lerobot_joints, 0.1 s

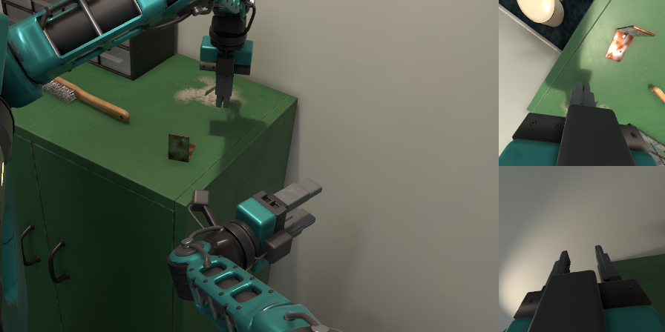R joints 88 7 -118 109 -18 -78 -153, 490 110 141, 88 47 0, 0 0 -100, 50. L joints 117 5 129 79 50 61 9, 457 493 81, 0 0 -100, -95 31 0, 3. Torso joints 227. Camera 189 -490 723, 26 74 -62, 96 -26 9
{"right_j1.pos": 88.0, "right_j2.pos": 7.3, "right_j3.pos": -118.3, "right_j4.pos": 108.5, "right_j5.pos": -17.9, "right_j6.pos": -77.7, "right_j7.pos": -153.2, "right_grip.pos": 53, "left_j1.pos": 117.0, "left_j2.pos": 4.7, "left_j3.pos": 128.9, "left_j4.pos": 78.6, "left_j5.pos": 49.9, "left_j6.pos": 61.0, "left_j7.pos": 9.3, "left_grip.pos": 3, "t1.pos": 227.3}

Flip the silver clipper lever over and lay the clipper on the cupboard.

{"right_j1.pos": 88.0, "right_j2.pos": 7.3, "right_j3.pos": -118.3, "right_j4.pos": 108.5, "right_j5.pos": -17.9, "right_j6.pos": -77.8, "right_j7.pos": -153.2, "right_grip.pos": 53, "left_j1.pos": 116.1, "left_j2.pos": 11.4, "left_j3.pos": 128.3, "left_j4.pos": 76.5, "left_j5.pos": 48.9, "left_j6.pos": 59.7, "left_j7.pos": 0.9, "left_grip.pos": 0, "t1.pos": 227.2}
